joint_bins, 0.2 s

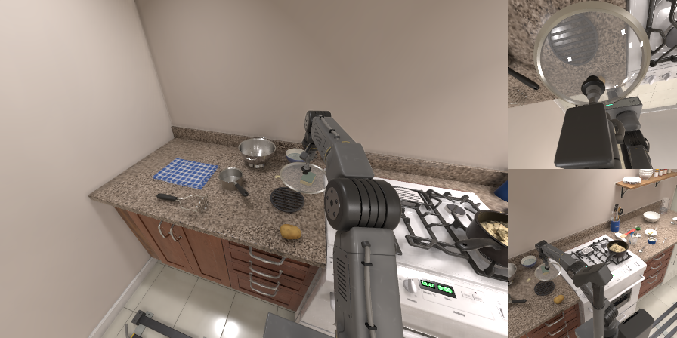R joints -14 38 0 53 0 89 14, 626 138 235, 0 0 -100, 0 -100 0, 0. Torso joints 495. Base. Camera 23 178 650, 76 24 -60, 30 -95 0

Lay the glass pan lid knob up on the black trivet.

122 140 129 124 128 119 135 0 128 128 128 128
